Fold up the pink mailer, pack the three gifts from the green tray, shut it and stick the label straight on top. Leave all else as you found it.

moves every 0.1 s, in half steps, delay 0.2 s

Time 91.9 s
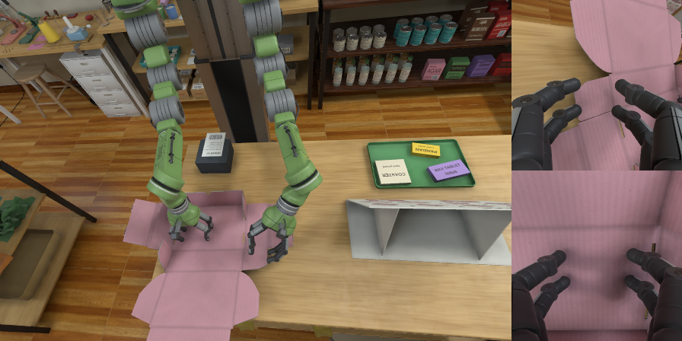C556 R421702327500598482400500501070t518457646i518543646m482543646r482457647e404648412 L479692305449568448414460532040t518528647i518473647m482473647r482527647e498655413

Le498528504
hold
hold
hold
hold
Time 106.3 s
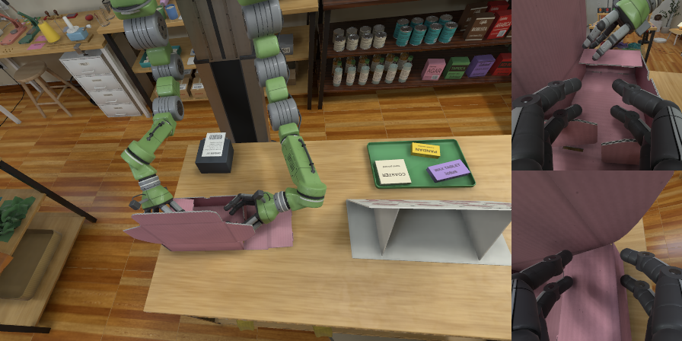C556 R406690324515568428403523501044t518469646i518530645m482533646r482464646e392670442 L455685332404524486487504599035t518525647i518474646m482474647r482526646e500667416

R497520502498500518500t500512497i500481495m500477494r500523494 Lm500507498
R498516501500500514500t500507499i500487497m500483496r500515497
R500518503500500514500t500506499i500487496m500484496r500514496
R502518503499500513500t500503500i500490497m500488497r500510497 L499514506506500501500m500505499
R502520503500500510500t500503499i500487496m500486496r500513496 Lr500499499
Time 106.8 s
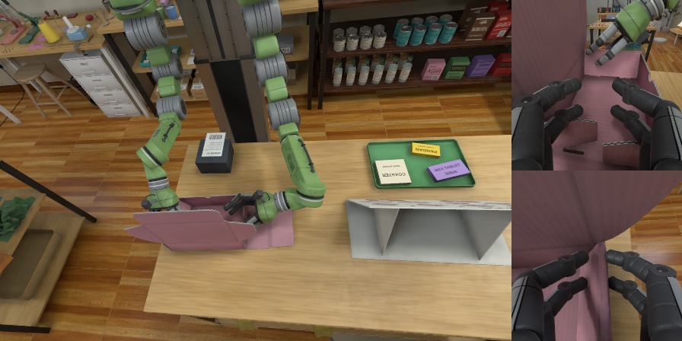C556 R404692323504567426400507502013t518487642i518516643m482518643r482483643e394671443 L455686332404524486486505599035t518525647i518474646m482475646r482526647e500667416

R497516502500500507500t501500500i500493498m500491498r500508498
R497516502501500504500t500505498i500486494m500485494r500514494 Lm500503500
R497518502t500502499i500490496m500489496r500509496
R498516504501500502500t500506497i500486493m500485493r500513493
R498516504t500506497r500511495 Lm500503500
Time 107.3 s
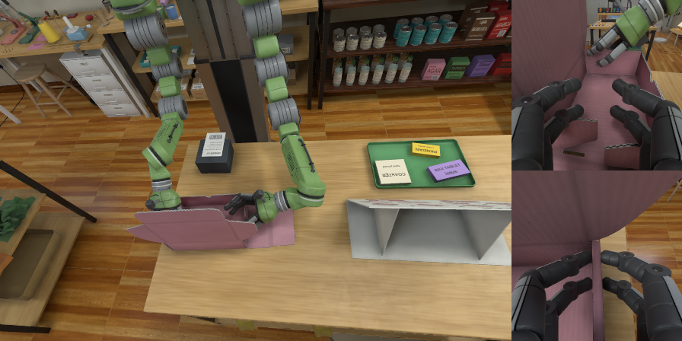C556 R403694323500566425400503502005t519489642i518510641m482511641r482490641e394672444 L455686332404524486486505599035t518525647i518474646m482476646r482525646e500667417

R498516504502500503500t500507497i500486494m500486494r500512494 Lm500502500
R497516502t500508496i500485493m500485493r500513493
R495518503501500502500m500484493r500515493
R495518503501500502500t500509495i500484492m500484492r500516492 Lm500502500r500501500
R493518505t500510495i500483491m500483492r500517491
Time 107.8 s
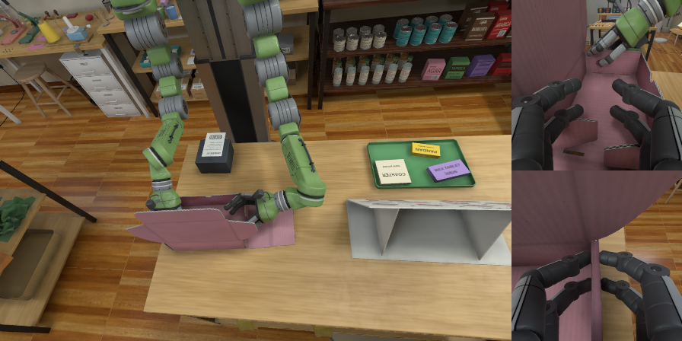C556 R403694323500565424400502502004t519489641i518509641m482510641r482490641e394673445 L455686332404524486486505599035t518525647i518474646m482476646r482525646e500667417

R492518503t500511494i500482490m500482491r500518490 Lm500501500
R492518503501500502500t500512494i500481490r500519490
R491518504i500480489m500481490r500521489
Rt500514493m500480489r500522488 Lm500501500
Ri500479488r500523487
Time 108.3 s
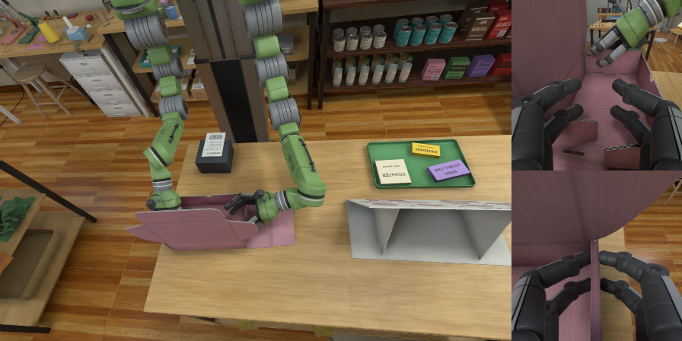C556 R403694323499564424400501502004t519489641i518508640m482509640r482489641e394673445 L456686332404524486486505599035t518525647i518474646m482475647r482526646e500667416

Rm500480489
R491518504503500500500t500514492 Lm500501500
R488518504503500491500 Lm500500499
R485520503503500476500 Lm500499500
R483520504503500469500
R483522504503502469500t500517491i500482490r500522488
R482522503503502469500t500519490i500485491m500480490
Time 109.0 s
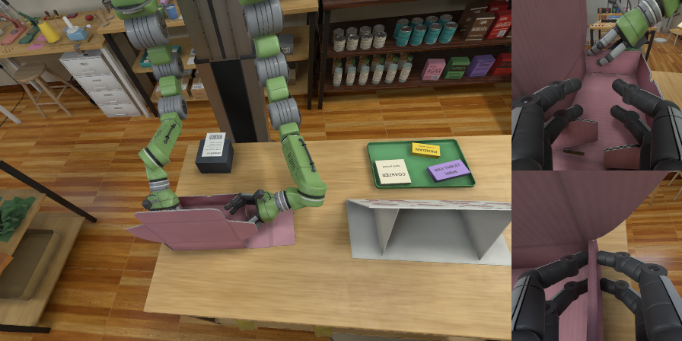C556 R402694323509564424401515501003t519486642i518505640m482509640r482490641e392673446 L456686332404524486486505599035t518525647i518474646m482475646r482526646e500667416

R482522503503502469500t500521489i500487493
R484522501502502479500i500489494 L496514501
hold
R490520502t501525487i500492495m500477489r500521488
hold
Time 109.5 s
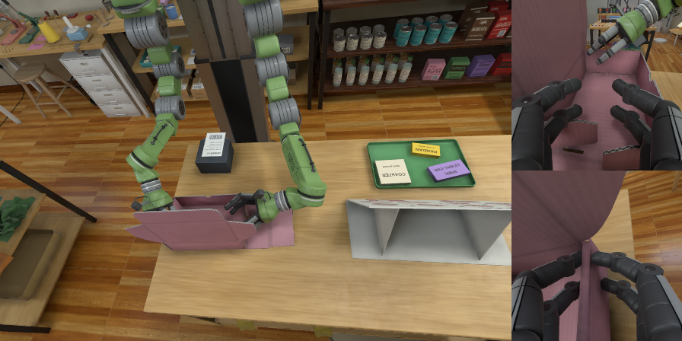C556 R401694324521561423405532500004t518482643i518502639m482511641r482490641e390674446 L456686332404524486486504599035t518525647i518474646m482474646r482526646e500667416

hold
R495530503504504509500t500518491i500499499m500484493r500514492 Lm500500501
R501540504504504524500t500515494i500504502m500489497r500509496
R503550505505502531500t500509497i500499499m500491497r500507497
R505558507506502533500t500506499i500500499m500494499r500504499 Lr500500501
R506550505505502535500t500502500i500499499m500496499r500503499 Lm500502500
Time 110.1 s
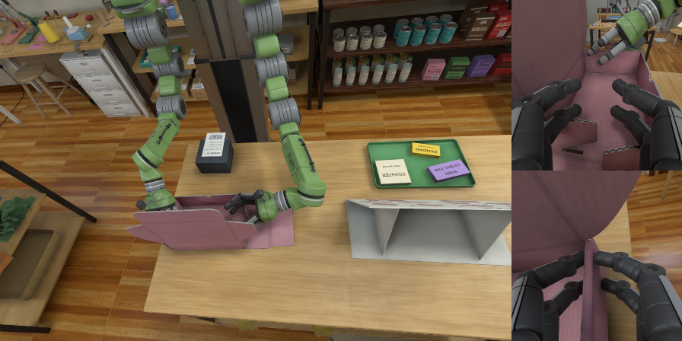C556 R402696324510563423401517501005t518486642i518506640m482511641r482490641e392674447 L455686332404524486487505599035t518525647i518474646m482473647r482526646e500667416

R508542504504502534500t500501500i500499500m500498500r500502499
R508540504503502522500t500499500i500501501m500499500r500502500 Lr500499500
Rm500501500r500503499 Lm500503499
Rt500507499i500493499m500494499r500511498 Lm500504499
Rr500510497 Lm500505498r500499499
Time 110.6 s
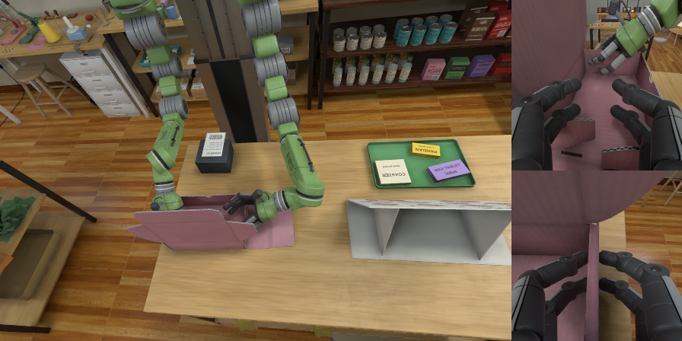C556 R402700325499567426400497499008t518486642i518510641m482509641r482486643e394674446 L455686332404524486487505599035t518525647i518474646m482472648r482526647e500667416

hold
Rt500504499r500509497 Lm500505499
hold
Rt500503499i500494498m500496499r500507498 Lr500501500
R507538503494508512500t500502500i500496499m500498500r500505499
R508542501495508518500t500501500i500497499m500499500r500504499 Lm500505500
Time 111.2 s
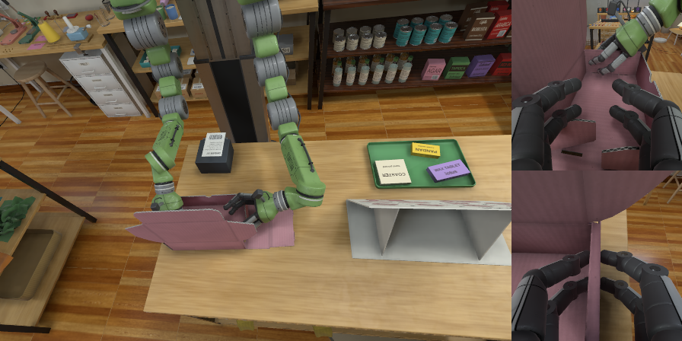C556 R402700325500567426400498498005t518489643i518510642m482509642r482487643e394673445 L455686332404524486486505599035t518525647i518474646m482473646r482525646e500667416

R506548501495510521500t500500501i500498500m500500501r500503499 Lr500501500
R506550501494510519500i500499500m500501501r500503499 Lm500506500
R503552500494510516500t500499500m500502501 Lr500501500
Ri500499500r500504499 Lm500507499
hold
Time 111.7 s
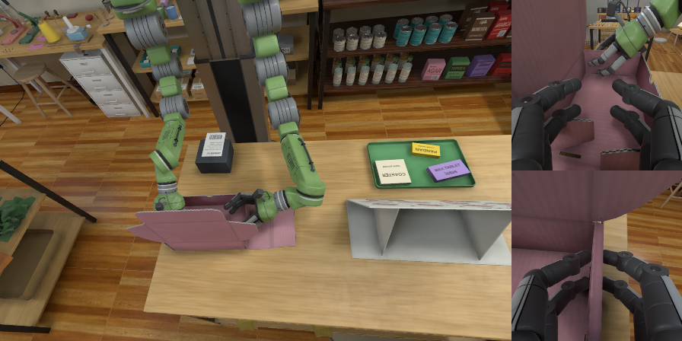C556 R403700325495568427401488496007t518487644i518511643m482509643r482484644e395673445 L455686333404524486486504599035t518525647i518474646m482472647r482526646e500667416

Rm500501500r500505499 L497516500
L487516499m500508498
L477518499
Rm500501500 L473518499
L476516500t500503499i500497500m500504499r500503500
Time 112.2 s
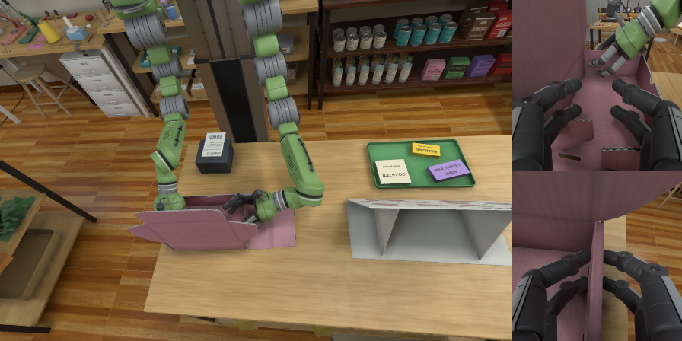C556 R403700325494568427401487496008t518487644i518511643m482510643r482483645e395673444 L453686333404524486486505599035t518525647i518474646m482474646r482526646e499667416

Rr500505499 L484494499t500509499i500492500m500495500r500509500
L504470499t500511500i500490500m500489501r500513500
L549448500m500487501r500510500
Ri500500501 L583442501r500504500
L566462500t500501500r500499500
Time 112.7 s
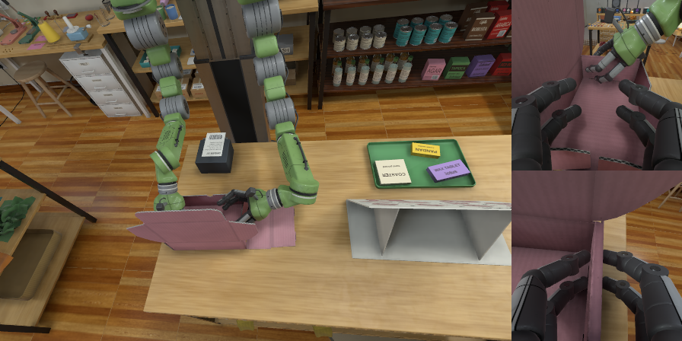C556 R403700325494568427401487496008t518487644i518511643m482511643r482483645e395673444 L456678334404525486486503599055t518536647i518465646m482467646r482538647e500666417

Re505520518 Le510500498
Rt500502500i500497499m500498500r500507499
Rt500502500 Lm500499500
Rm500498500
R497546502t500506498i500490496m500492497r500513496 L508502494507494503500
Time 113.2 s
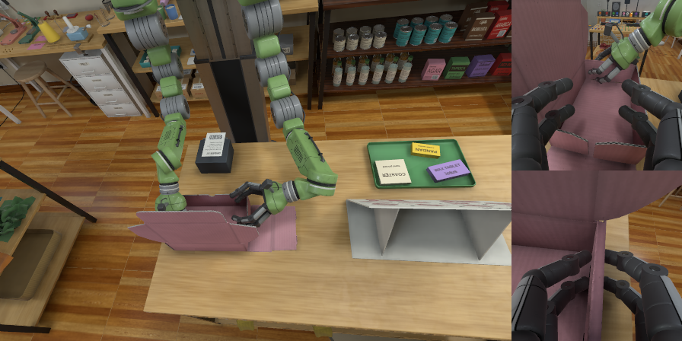C556 R404700325494568427401488497007t518488644i518511644m482510643r482484645e396673444 L462675334404524486486502599056t518537647i518464646m482464646r482537647e503665416

R497536500493506505500t500515493i500477488m500479490r500526488 L535498488525478507500
R499524498495504503500t500524486i500465476m500469479r500538476 L561496482542464512500
R499510498495502503500 L570494481551458513500
R496502501497500502500 L571492482552456515500
R480500507 L569490484551454513500
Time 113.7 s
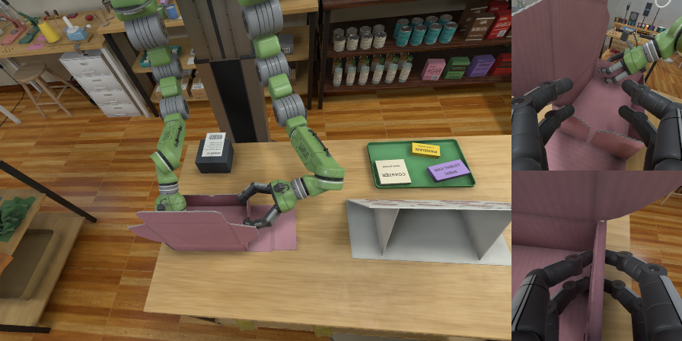C556 R404700324496570429401489496003t518492643i518510644m482505642r482486644e396672444 L475674330408524469463470588056t518537647i518464646m482464646r482537647e506666421

R466500514496502501500 L569488486551454513500
R467500516495502496500 L567488488549456515500
R476500512495502489500 L566488486549456515500
R483500504497500482500 L566490483551456513500
R488500501498500480500 L565492481551458513500
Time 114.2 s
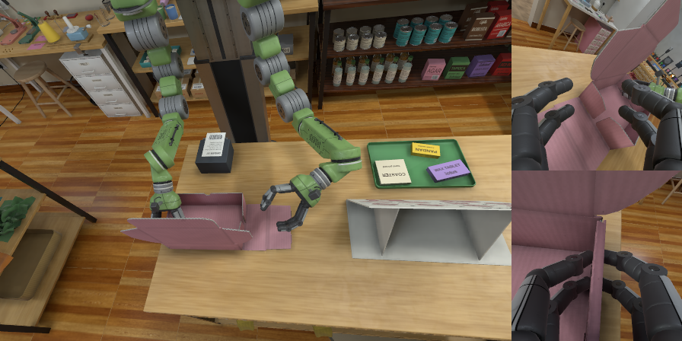C556 R399700327499569428400495497003t518491643i518510643m482506642r482487644e393673447 L494671324422533446441432544057t518537647i518464646m482464646r482537647e510665427

R490498500497500478500i500467479r500535478 L562496484548460513500
R491498501496500476500 L552506488538466513500
R491496504497500475500 L530528494521480510500
R491498504500500478500 L510548500507494507500
R495498503499500488500 L501560502501498509500
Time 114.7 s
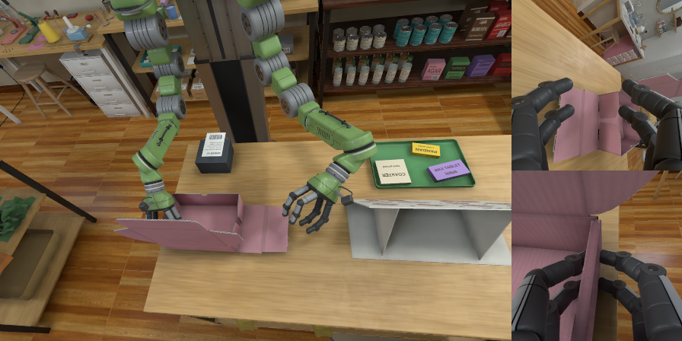C556 R397700327513566426401516497003t518490643i518509643m482506642r482487644e390674449 L507675320433544439444417503057t518537647i518464646m482464646r482537647e513661426

L500560500499500508500
L501560502499500508500
Rt500524486i500469480 L502552503500500507500
L500530503
R498498501
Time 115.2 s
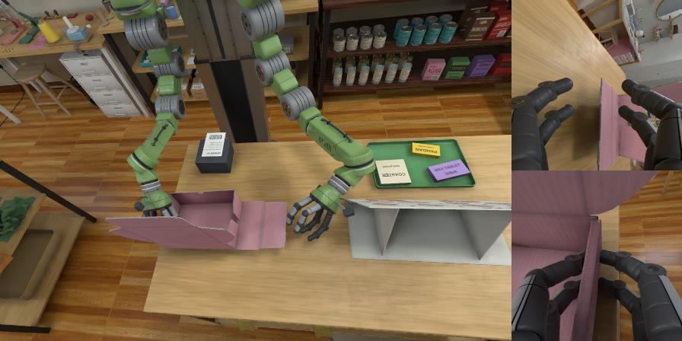C556 R397700327515566426402518497003t518490644i518509643m482506642r482487644e390674449 L507690320430539440450413502057t518537647i518464646m482464646r482537647e514665426

hold
L500498503
hold
hold
L498496504
R499498506 L500494507
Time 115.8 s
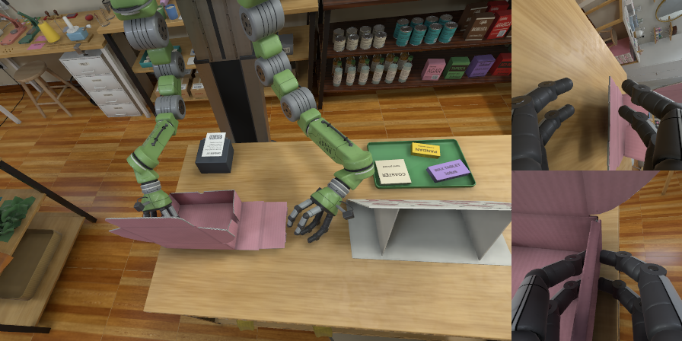C556 R397700326515566426402518497003t518490644i518509643m482506642r482487644e390674449 L507690320430539439450413502057t518537647i518464646m482464646r482537647e514665426

R497498507 L500494507
hold
hold
hold
R497498502499500491500
R494498502497500482500
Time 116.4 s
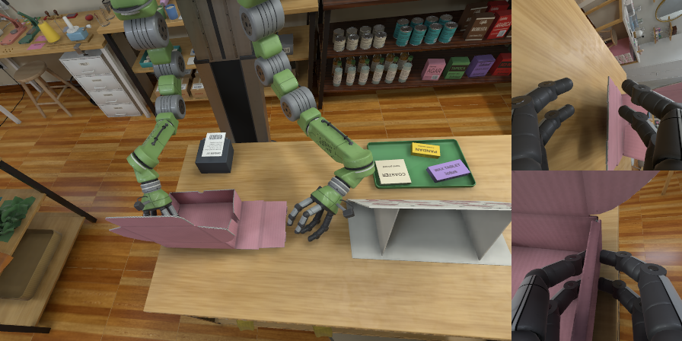C556 R396700327515566426402518497003t518490644i518509643m482506642r482487644e390674449 L508690321430539439450414502057t518537647i518464646m482464646r482537647e514665427

R492500503498500480500
R492500503499500481500t500524485i500469481m500471481r500535477 L496498501
R495500503499500488500 L479498490499506496500
L461498479500510493500
L456502475499508498500
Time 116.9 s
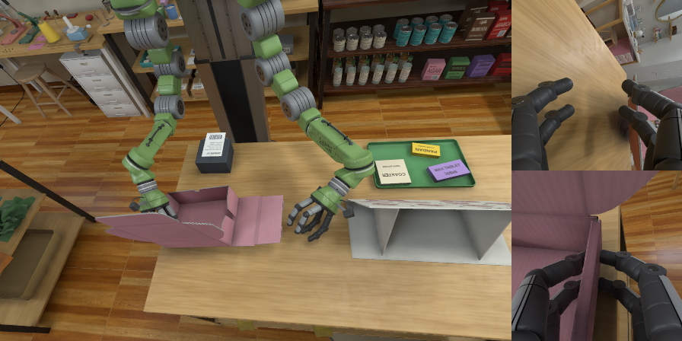C556 R395700327523562425405531497003t518490644i518509643m482506642r482488644e388674450 L507690321430539440450414503057t518537647i518464646m482464646r482537647e513665426

L459506480501504504500
L472492491501500504500
R501498502500500503500 L487478499500500503500
R502498503501500509500 L496486505
R504498502501500516500 L500502503
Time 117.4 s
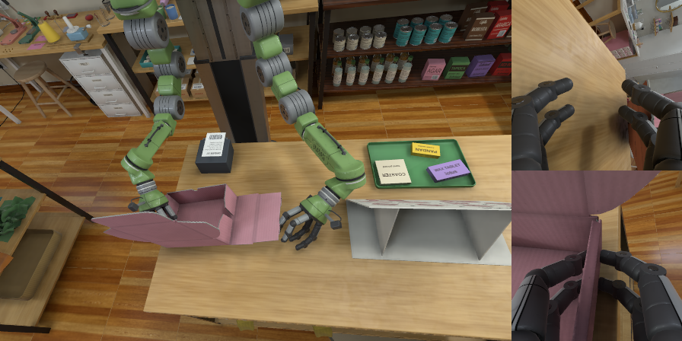C556 R395700327523562425405531496003t518490643i518509643m482506642r482487644e388674450 L497689315427539443450413505057t518537647i518464646m482464646r482536647e511663422

R506500501502500520500 L497514502
R507500500502500523500 L494516502
R508500501502500523500 L488512504r500501500
R507498503502500523500 L481504504
R507498503503498522500 L475492506
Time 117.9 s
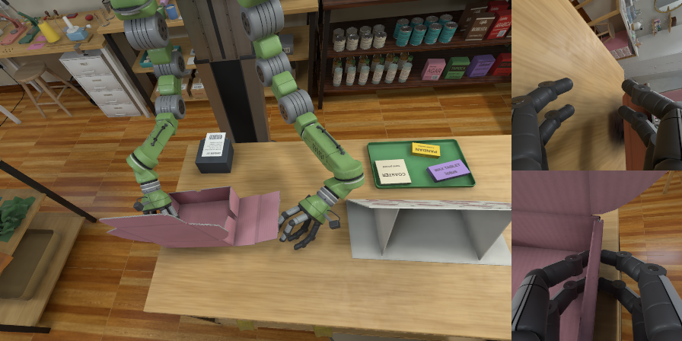C556 R397700327511567426401514497003t518491643i518510643m482506642r482487644e390674449 L496691316427538443451413505057t518537647i518464646m482464646r482536647e511664422

R506500501502498520500 L467482506
R504500502501500519500 L456468506
R504500502501500516500 L444460507
R502500503501500516500 L440460508r500502500
R504500502501500516500 L438466509
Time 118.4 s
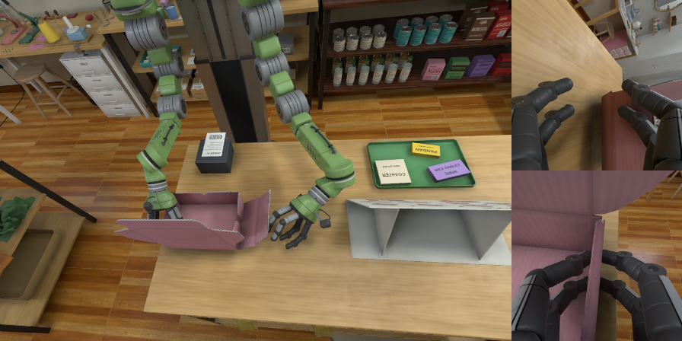C556 R398700327501569428400498497003t519491643i518510644m482506642r482487644e393673448 L488687317427538443450413505057t518537647i518464646m482464646r482536647e506666425

R503500500501500512500 L435474509
R501500502500500507500i500467479m500472481 L437480507
L460490506
R500500503501500504500 L485496503r500503500
hold
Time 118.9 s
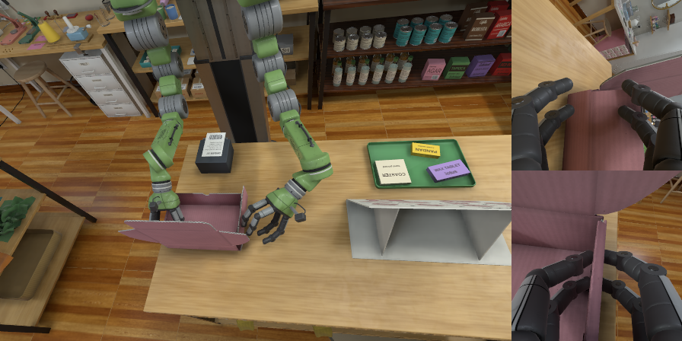C556 R398700327495570428401490497003t519492643i518510644m482505642r482486644e394673447 L472680318427539443450413505057t518537647i518464646m482464646r482536646e499667428

R500500500 L500498503
hold
L496498505
L485498513500496497500
L469498522498492494500r500501501
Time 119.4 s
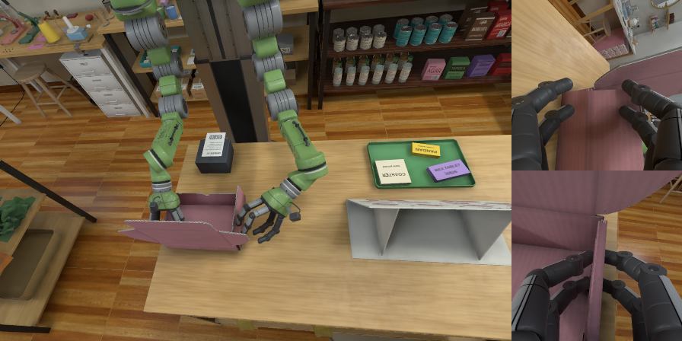C556 R399700327495570429401490497003t519492643i518511644m482505642r482487644e394673447 L471680318427538443450413505057t518537647i518464646m482464646r482537646e499667429

L456498521496492491500
L450500513495494486500i500499500r500501501
L452506504496496476500
L456512504494496467500
R498500501498500501500 L463512504492496457500r500503500
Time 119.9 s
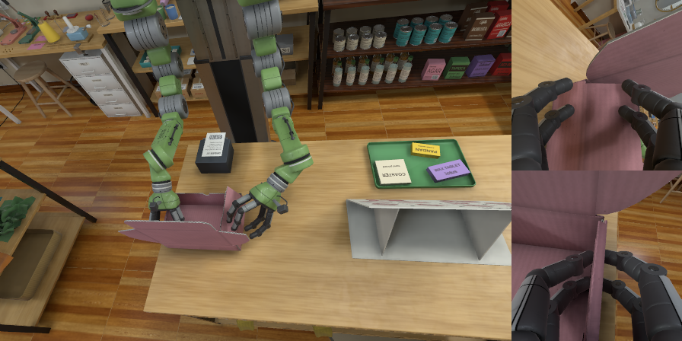C556 R398700327495570429401490497003t519492643i518511644m482505642r482487644e394673447 L462680322434543438443418504057t518537647i518464646m482464646r482536647e493669436

R498500501499500498500 L472516505492496447500
R498500501499500498500 L476520504493498444500
R498500501498500497500 L481528504492498442500t500499500i500501500r500499500
R498500501499500496500 L487534502492498442500t500496500i500505500m500506500r500494500
R497500502499500496500 L494534502491498445500t500493499i500510499m500511499r500488498
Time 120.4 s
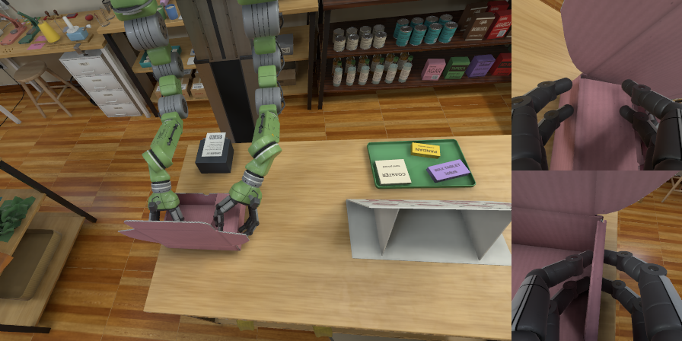C556 R398700327497570428400492497003t519492643i518510644m482506642r482487644e393673447 L455685322459562433414450507057t518537647i518463646m482463646r482538647e486669438

R497500502499500496500 L498526501493498459500t500492499i500511499m500512499r500487498
R497500502499500496500 L501520502496498473500t500495499i500507499m500507499r500490498
R497500502498500497500 L504516502497498482500m500505499r500492499
L504516502497500485500t500499500i500502500m500506499r500492499
L504514502497500485500t500494499i500507499m500510498r500487498
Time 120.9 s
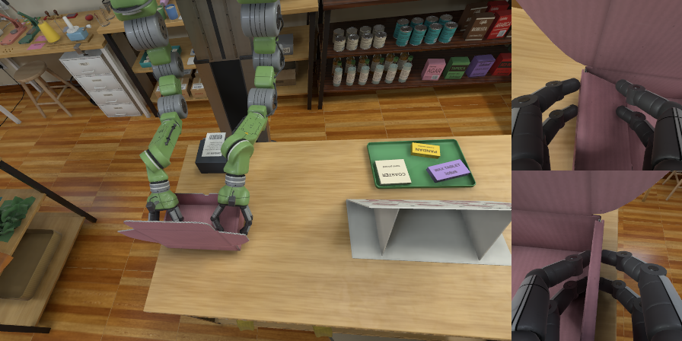C556 R398700327500569428400497497003t519491643i518510643m482506642r482487644e393673448 L455692322485568428401486507038t518528646i518474645m482471646r482532646e482670439

L506512501498500487500t500495500i500505500m500507500r500491499
L506512501498500490500t500496499i500505499m500506499r500491498
L506510501500500493500t500497500i500505499m500506499r500491498
L506510501499500496500t500493499i500510498m500510498r500486497
L507508503t500493499i500510498m500510498r500486497
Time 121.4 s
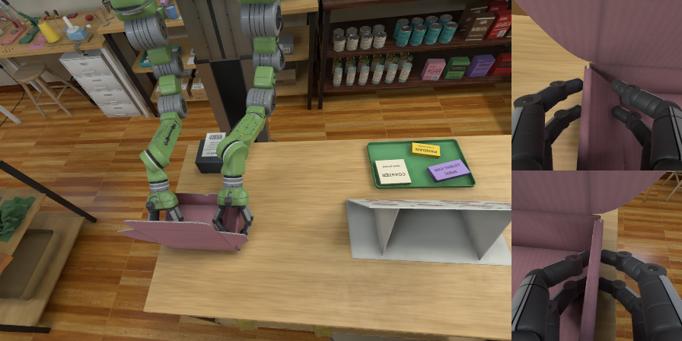C556 R398700327500569428400497497003t519491643i518510643m482506642r482487644e393673448 L456694322492567426400496508028t518523645i518478645m482478645r482526645e481672440

L507506503499500498500t500493498i500511497m500511497r500484496
L504504502499500498500t500494498i500510497m500510497r500485496
L503502500499500498500t500493498i500512496m500512496r500484495
L501502502499500498500i500511496m500511496r500485495
L504502502499500498500t500495499i500512496m500512496r500484494
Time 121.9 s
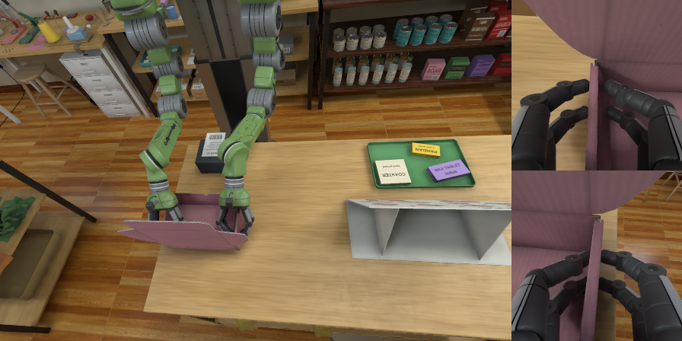C556 R398700327500569428400497497003t519491643i518510643m482506642r482487644e392673448 L458695322493567426400498508011t518513643i518486643m482486643r482518644e481672441

L504502502499500498500t500495498i500513495m500512495r500482493
L504504502t500494498i500514495m500513495r500481493
L504504502500500497500t500493497i500514494m500513495r500480492
Lt500492496i500515493m500514494r500479491
L506504501499500498500t500491496i500516493m500515494r500478491
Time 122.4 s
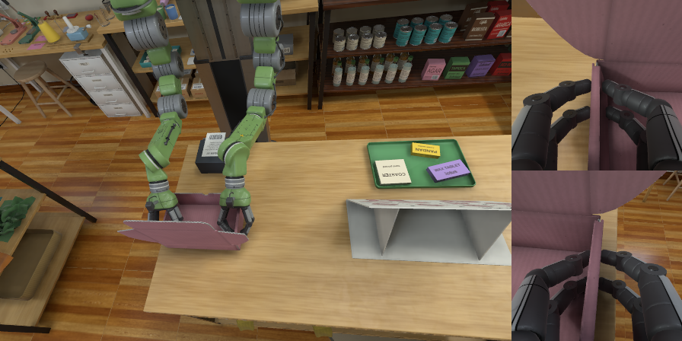C556 R398700327500569428400497497003t519491643i518510643m482506642r482487644e393673448 L458695322494566425400499508008t518512643i518488643m482488643r482517644e481673441

Lt500490496i500517492m500516493r500477490
Lt500490495i500518491m500517492r500477489
Lt500489495i500518491m500517492r500477490
Lt500488494i500519490m500518491r500478489
L507502503501500512500t500487494i500518490m500518491r500482491
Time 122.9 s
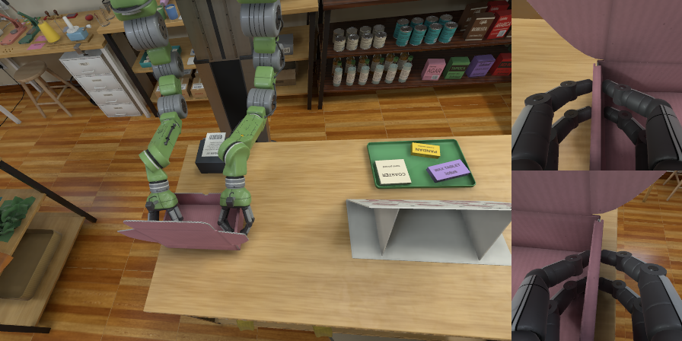C556 R398700327500569428400497497003t519491643i518510643m482506642r482487644e393673448 L458695322494565425400499508005t519511643i518490643m482490643r482513643e482673442

L508504501503500525500i500519489m500519490r500481490
L511504502505500531500t500485493i500519489m500520489r500480490
L511506502503498532500t500483491r500480489
L511506502503498532500t500480490m500522488r500479489
L513508501505498531500t500478488m500524487r500479488
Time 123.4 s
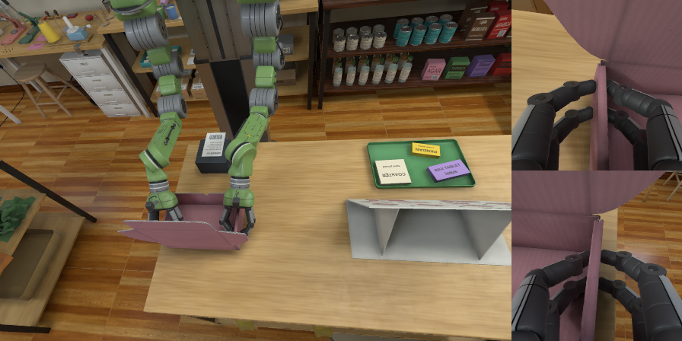C556 R398700327500569428400497497003t519491643i518509643m482506642r482487644e393673448 L459695322482564426402483509004t518514644i518494641m482490642r482510643e484673443

L510506500503498522500t500476487i500515491m500525486r500479488
Lt501473485i500514492m500527485r500477487
hold
Lt501472484i500514492m500529483r500476485
Lt501471484i500515491m500530483r500475484
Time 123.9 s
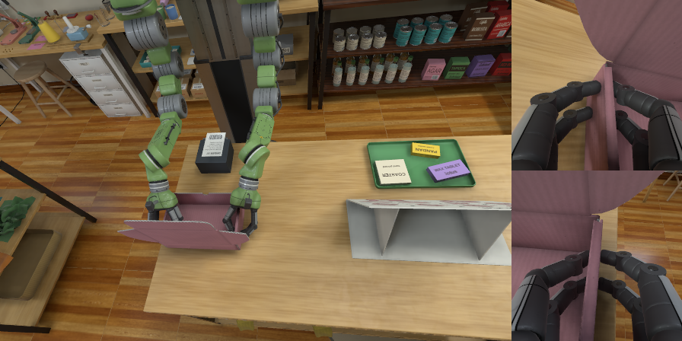C556 R398700327500569428400497497003t519491643i518509643m482506642r482487644e393673448 L459695322472562426406468509004t517517645i518497640m482489642r482509643e486674443

hold
L506510501501496502500t501474485i500512493m500528484r500477486
L501522502501496484500t501478489i500506498m500522490r500483491
L496536501499496464500t501481491i500501500m500517492r500488493
L492550503500496451500t501484493i500499501m500513495r500491495
R499500498 L492560503500498451500t500490497i500507497m500511496r500488494
L494558502504498468500t500493498i500508496m500509497r500490496
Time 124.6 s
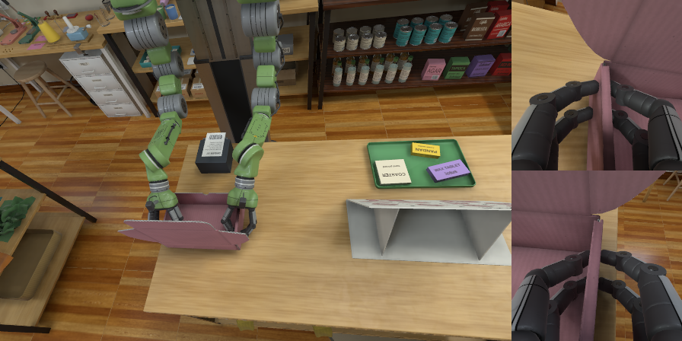C556 R398700327500569428400497497003t519491643i518509643m482506642r482487644e393673447 L459696322488563423401491508004t519512643i518492642m482490641r482510643e483673443

L498538501t500496499i500509496m500508497r500491496
Lt500497499i500509496m500507498r500491497
Lt500498499i500508497r500492497
Lm500506498
Li500507497m500506498r500493497
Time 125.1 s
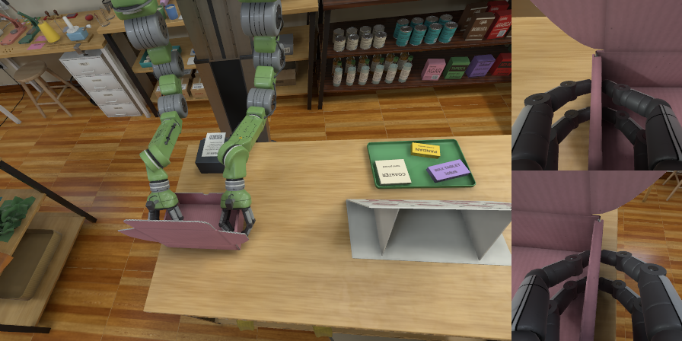C556 R398700327500569428400497497003t519491643i518509643m482506642r482487644e393673448 L458699322496565424400504508005t519510643i518489643m482490642r482511642e481674442

Rt500518490i500475486m500478487r500528484 Lt500499500i500506498m500505499r500494498
Rt500506497i500491496m500492496r500510496 L498538501499498491500t500501501i500504499m500503500r500496499
Rt500499500i500500501m500500501r500500501 L498542501497498485500i500503500m500501500r500498500
Rt500499500i500501500m500501500r500499500 L497546500497498482500t499502501i500502500r500498500
Rt500499500i500501500m500501500r500499500 L496548501496496483500i500501500m500499500r500498500
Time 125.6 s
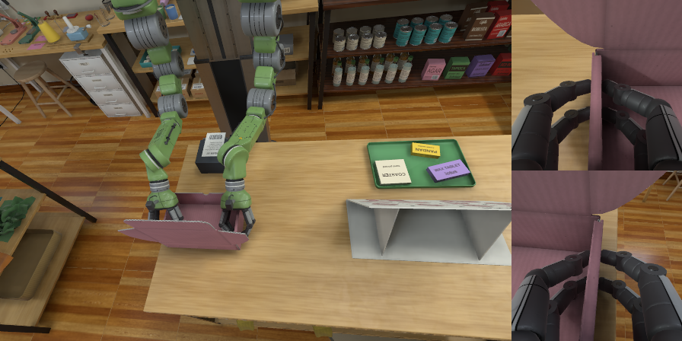C556 R398700328500569428400497497004t518490643i518510644m482507642r482486645e393673448 L458700322498566425401507509007t519512643i518489643m482490643r482512643e481673441

Rt500499499i500502499m500502499r500499499 L496546501495496489500t500502501r500498500
Rt500494500i500507500m500508501r500495500
Rt500489501i500511501m500513502r500492500 Lt500498500i500506499m500503500r500495499
Rt500490503i500510502m500513504r500491501 Lm500503500
Rr500493501
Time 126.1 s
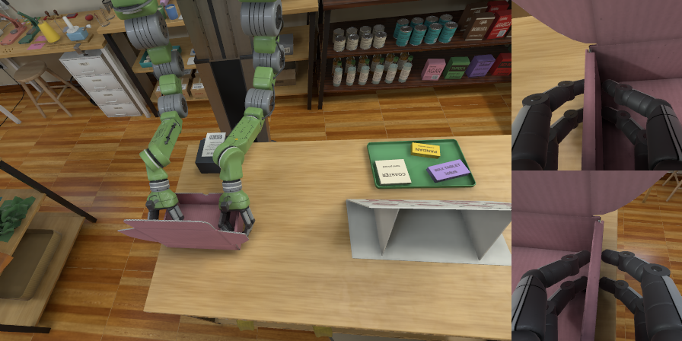C556 R398700327500569427400497497015t518485644i518515644m482512643r482481645e393673448 L458701323502568427402514511012t519514644i518486644m482489643r482513644e480673440

hold
Ri500501501
Rm500501500 Lr500497499
Rr500501500 Li500507498r500498500
Rr500502500 Lm500503499r500498500
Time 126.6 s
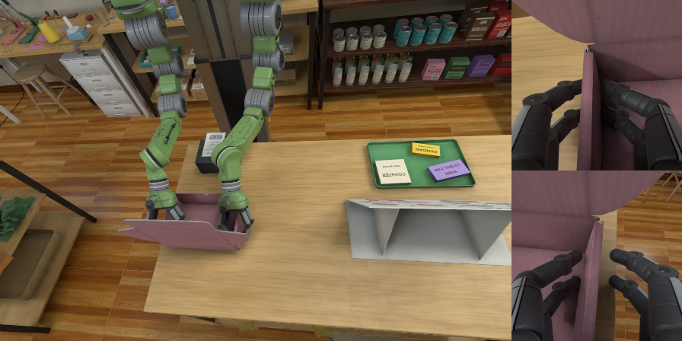C556 R398700328500569427400497497032t518476646i518524647m482523646r482471647e392673448 L458701323503567426401515509010t518511644i518485645m482489644r482511643e479673440

R501504494r500503500 Li500507498
R501506492
R501506492r500504500
Rr500504500
Rr500504500 Li500507498
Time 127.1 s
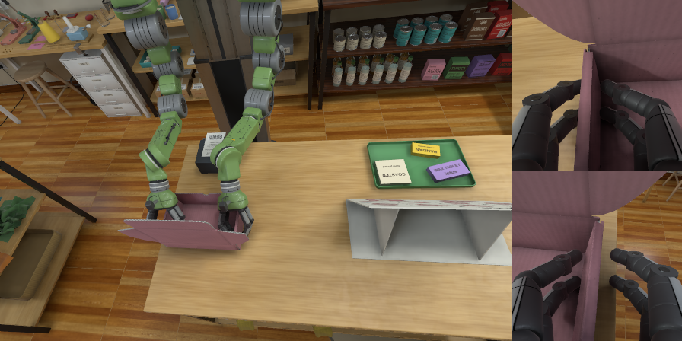C556 R398700327500569427400497497032t518476646i518524647m482523646r482472647e393673447 L458701323504567426401515508010t518511644i518485645m482488644r482511643e479673440

R499506496r500504500
Rr500505500
Lm500503499
hold
Rr500505499
